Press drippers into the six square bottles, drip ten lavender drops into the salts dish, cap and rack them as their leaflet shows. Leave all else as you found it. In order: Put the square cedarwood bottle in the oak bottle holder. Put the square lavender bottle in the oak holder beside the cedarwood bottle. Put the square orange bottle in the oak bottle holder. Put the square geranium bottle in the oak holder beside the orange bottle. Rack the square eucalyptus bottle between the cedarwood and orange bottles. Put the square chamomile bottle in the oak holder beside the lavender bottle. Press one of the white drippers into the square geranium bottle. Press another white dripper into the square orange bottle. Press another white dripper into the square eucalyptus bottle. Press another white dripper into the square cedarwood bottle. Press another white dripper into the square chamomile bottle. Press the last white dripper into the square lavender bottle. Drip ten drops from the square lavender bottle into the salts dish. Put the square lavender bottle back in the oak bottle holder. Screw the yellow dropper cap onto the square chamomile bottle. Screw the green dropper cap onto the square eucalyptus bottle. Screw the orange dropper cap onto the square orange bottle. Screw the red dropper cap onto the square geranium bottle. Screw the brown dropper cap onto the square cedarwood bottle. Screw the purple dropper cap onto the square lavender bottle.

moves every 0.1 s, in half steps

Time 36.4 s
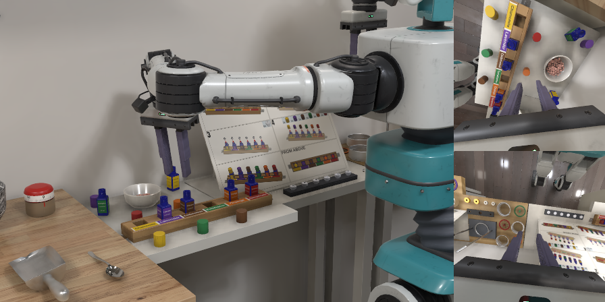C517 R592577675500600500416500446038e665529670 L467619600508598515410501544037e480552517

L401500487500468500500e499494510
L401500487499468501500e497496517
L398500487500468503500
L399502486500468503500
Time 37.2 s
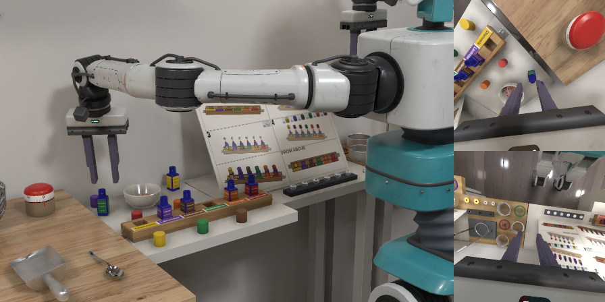C517 R592576675500600500416500446038e664529670 L427621594501598517400501500037e479553528

L486508500
hold
hold
hold
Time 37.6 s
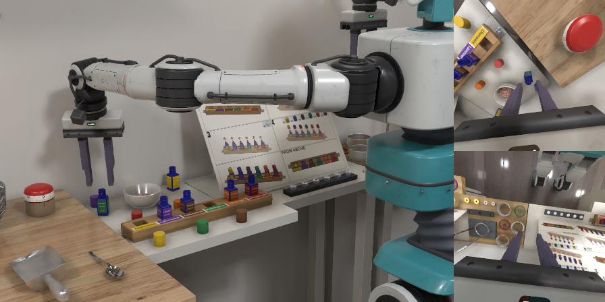C517 R592576675500600500416500446038e664529670 L425622594499598517400500498037e479553529

hold
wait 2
L500514500
L501530499499500499500
L501540499
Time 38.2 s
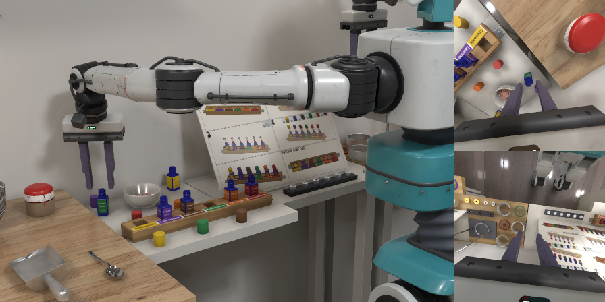C517 R592576675500600500416500446038e664529670 L426626594500599517400500498037e478554529

L503544500
L503536500
L500526500
L500514500
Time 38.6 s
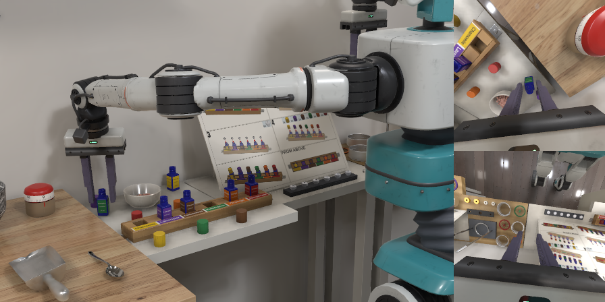C517 R592576675500600500416500446038e664529670 L426634594500599517400500498037e478557530

hold
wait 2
L500500500500500500462
hold
hold
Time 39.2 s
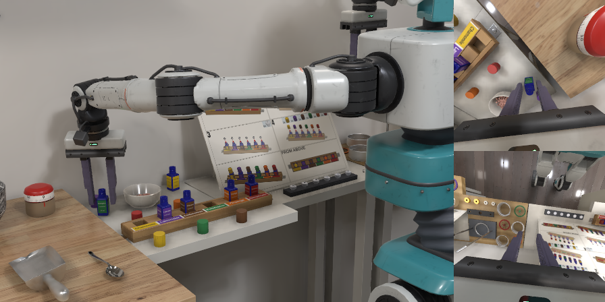C517 R592576675500600500416500446038e664529670 L426634594500599517400500498037e478557529

hold
hold
hold
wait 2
L500474500
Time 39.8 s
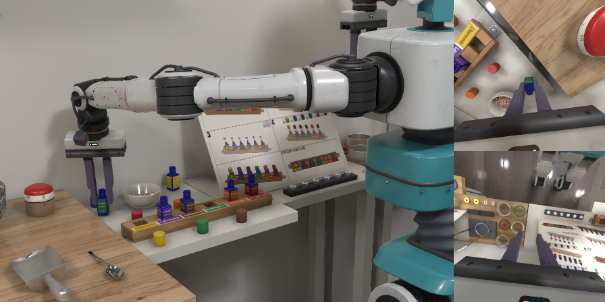C517 R592576675500600500416500446038e664529670 L426634594500599517400500498024e478557529

Re500500500 L503448500e501476490
L520424500500494500500e504468473
L544418498500488500500e504472459
L572442495501480499500e508480441
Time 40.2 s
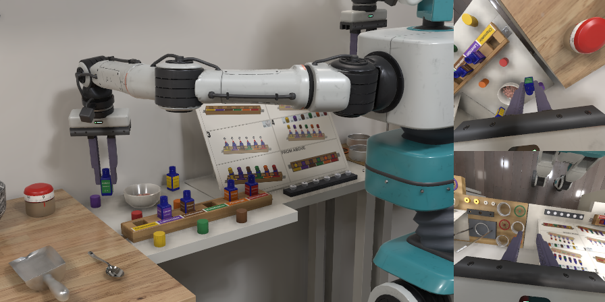C517 R592577675500600500416500446038e664529670 L431619594498599517400499494024e479552524

L596474493500474497500e511498435
L607492493500472497500e513504438
L610498493500472497500
L612500494500472497500
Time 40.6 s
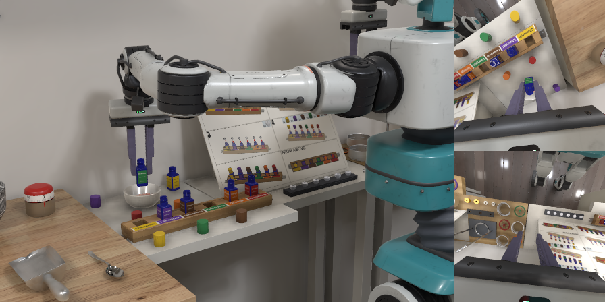C517 R592576675500600500416500446038e664528670 L453616592495598517404499473024e482552510

L610502493500472497500
L610502493500472497500
L610504493500472497500
L600518495499474499500
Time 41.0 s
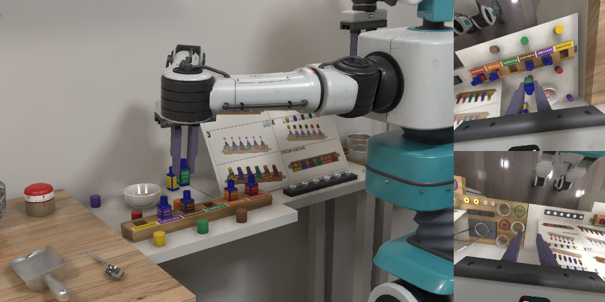C517 R592576675500600500416500446038e664529670 L477616591491598516412500453024e483553505

L586534495497478497500
L552544498499488496500
L518544498
L503528500
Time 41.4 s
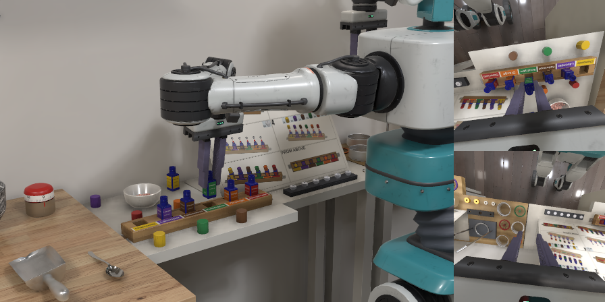C517 R592577675500600500416500446038e664529670 L489623590490599514417500444023e483554507

hold
hold
hold
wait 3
L500512500
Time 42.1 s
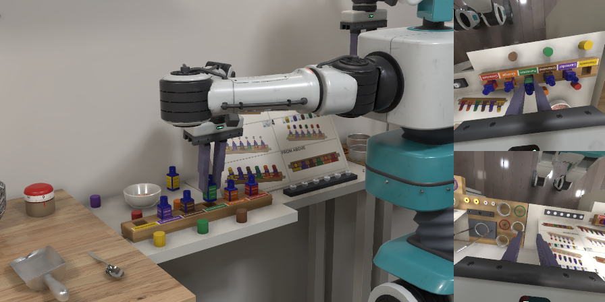C517 R592576675500600500416500446038e664529670 L489625590491599514417500444023e483554507

L500526500501500501500
L500530500
L500524500
L500514500
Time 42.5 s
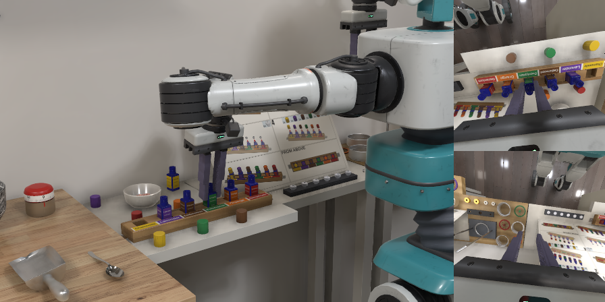C517 R592576675500600500416500446038e664529670 L489631590490598515417500444023e483555507

hold
hold
L500500500500500500510
hold
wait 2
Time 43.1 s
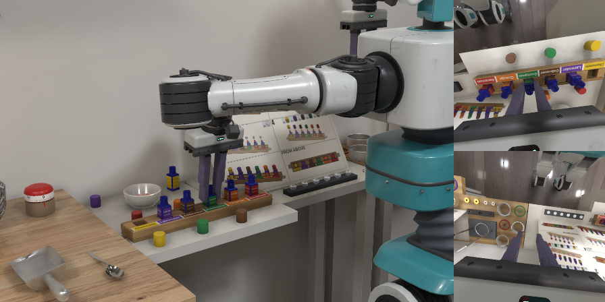C517 R592576675500600500416500446038e664529670 L489631590490598515417500444023e483555507

hold
hold
L500496500
L499478501
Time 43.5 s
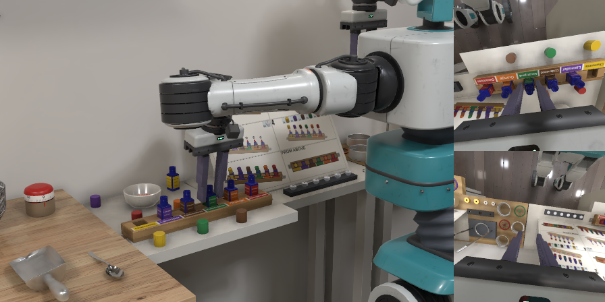C517 R592576675500600500416500446038e664529670 L489631590490598515417500444033e483555507

L494458509500504500500
L478458537503516503500e495484520
L460468567509530506500e491480535
L450482585511540506500e488488547
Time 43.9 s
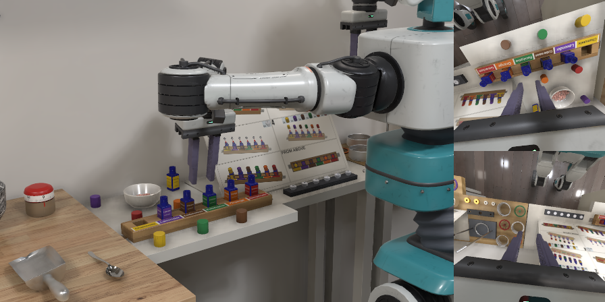C517 R592577675500600500416500446038e664529670 L483623600491597520409500459033e482552511

L447494591511542506500
L447500591513542504500
L447502591514544503500
L449502590514542503500
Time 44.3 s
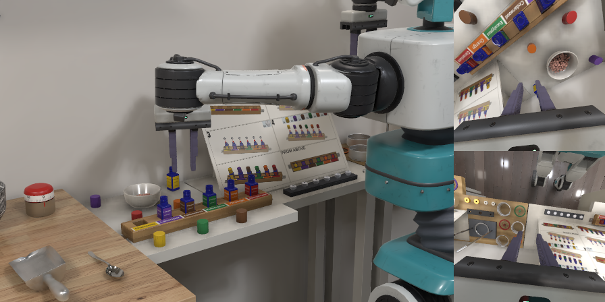C517 R592576675500600500416500446038e664529670 L471622620498595531400501490033e479552523

L451500584514538503500
L464500565510530501500
L476500541507520501500e500500534
L489500520504510501500
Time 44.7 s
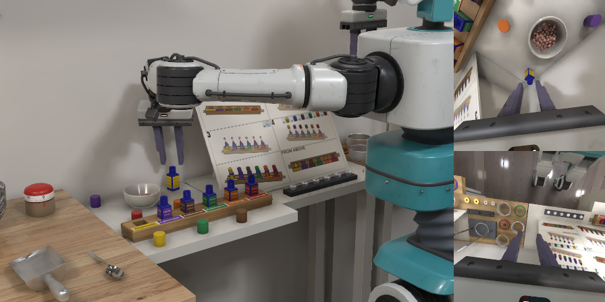C517 R592576675500600500416500446038e664529670 L464622633504593537401500511033e478553535

L496500507
hold
hold
hold
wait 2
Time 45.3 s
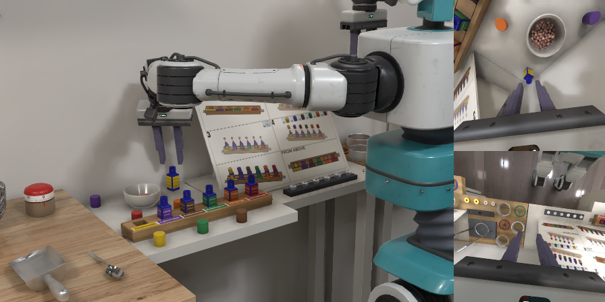C517 R592576675500600500416500446038e664529670 L464622633504593537401500511033e478553535

L501516499500500500496
L501532499
L500536500
L499528501
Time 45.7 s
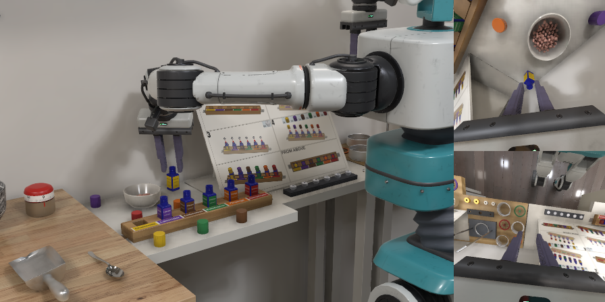C517 R592576675500600500416500446038e664529670 L464628633504593537401500511029e478555536

L500516500
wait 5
L500500500500500500470
hold
hold
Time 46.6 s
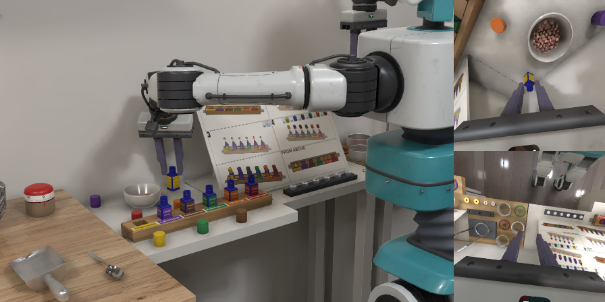C517 R592576675500600500416500446038e664528670 L464630633504593537401500511029e478556536

hold
hold
hold
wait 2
L500476500
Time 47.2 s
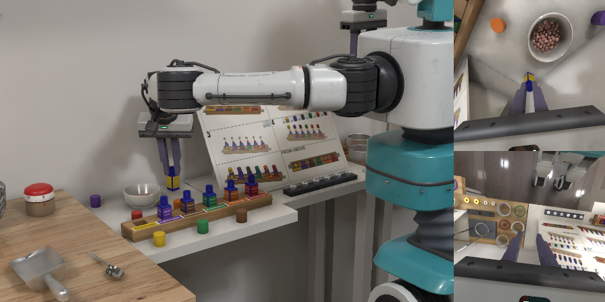C517 R592576675500600500416500446038e664528670 L464630633504593537401500511016e478556536

L499450496
L495432473500504500500
L489432445501508499500
L485456418501512499500
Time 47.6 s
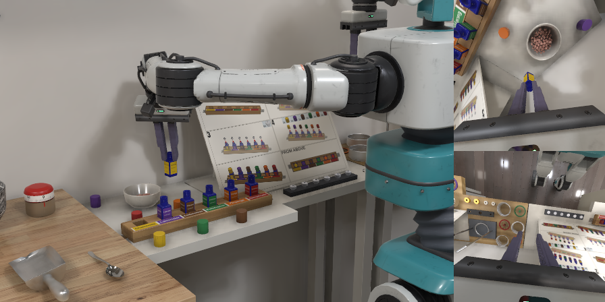C517 R592577675500600500416500446038e664529670 L463619629504593537401499513016e479553529

L482486398500516500500
L482500393499518499500
L482500393499518499500
L479500393499516499500
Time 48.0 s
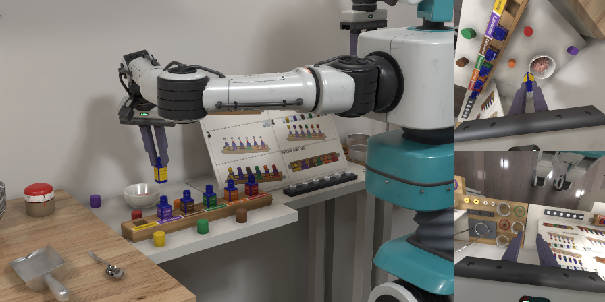C517 R592576675500600500416500446038e664529670 L459615607509593537403500525016e482554510

L479502393499516499500
L480502391500516500500
L480502391500516500500
L480504394497516500500
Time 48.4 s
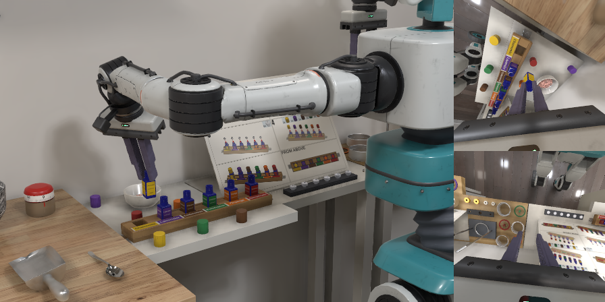C517 R592576675500600500416500446038e664529670 L454615580514592536407500538016e488555495

L482510404497516500500
L488526435500510500500
L494536466500504500500
L497524489
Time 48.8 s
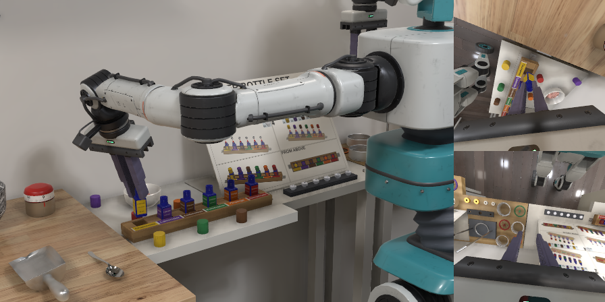C517 R592576675500600500416500446038e665529670 L452619565517592534411500545016e492556488

hold
hold
L501500501
hold
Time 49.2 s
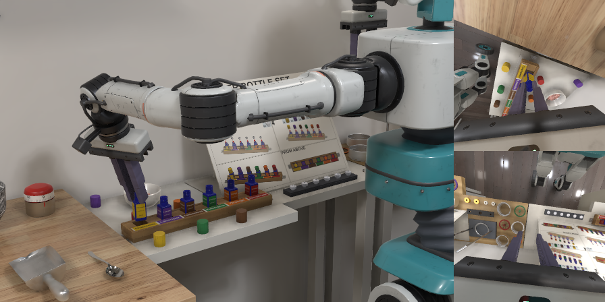C517 R592576675500600500416500446038e664528670 L452621565517593534411500545016e492556488

hold
hold
L500512500
L500526503500502500500
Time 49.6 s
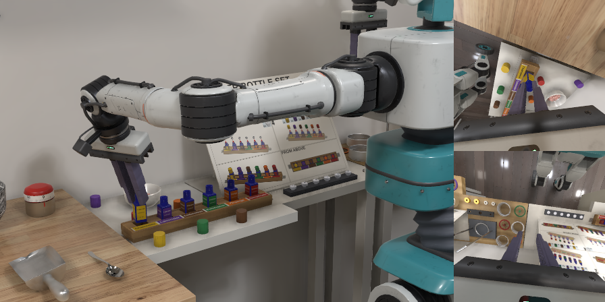C517 R592576675500600500416500446038e664528670 L452623565517593534411500545016e492556488

L500528503
L501526501
L501528501499500499500
hold
hold
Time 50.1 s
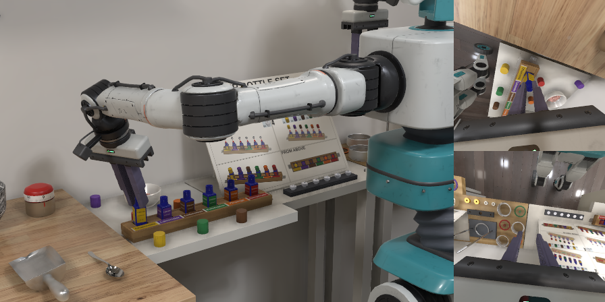C517 R593576675500600500416500446038e664528670 L451624565517592535411499545016e492556488

hold
L501514501
L501502501
L501490501
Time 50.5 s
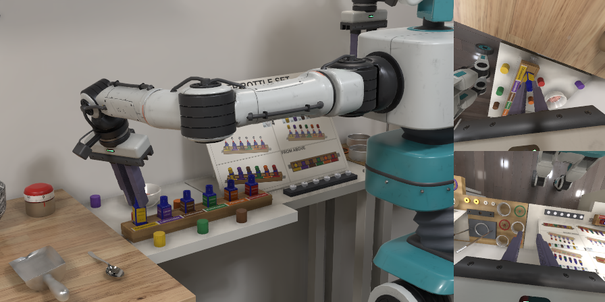C517 R592577675500600500416500446038e665529670 L451624565517593533411500545016e492556488

L501482501
L501484501
L500494500
hold
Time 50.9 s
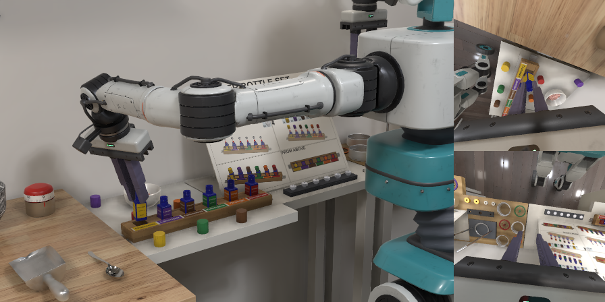C517 R592576675500600500416500446038e664528670 L452621565517593533411500546016e492556488

hold
hold
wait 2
L500512500
L500524500
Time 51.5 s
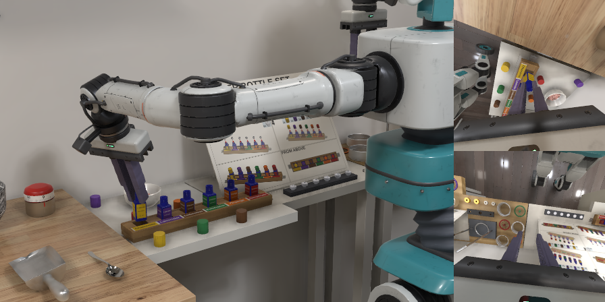C517 R592576675500600500416500446038e664528670 L452622565517593533411500545016e492556488

L500528500
L501526499
L503526500
hold
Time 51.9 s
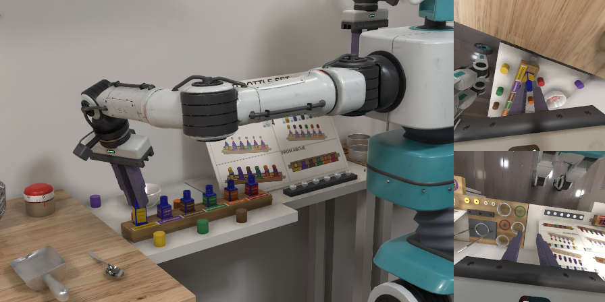C517 R593576675500600500416500446038e664528670 L452624565516592535411499545016e492556488

hold
hold
L501514501
L501500501
